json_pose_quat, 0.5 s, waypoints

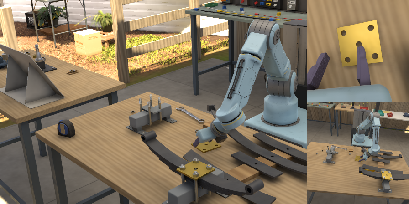R 537 22 36, -11 -66 -74, -99 16 0, 56. Camera 1645 1115 824, -57 -73 -37, -77 64 -7
{"arm": {"position": [0.537, 0.022, 0.036], "rotation": [0.273, 0.604, -0.712, 0.232], "gripper": 0.056}}

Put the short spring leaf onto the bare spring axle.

{"arm": {"position": [0.520, 0.202, 0.070], "rotation": [0.057, 0.664, -0.744, 0.051]}}
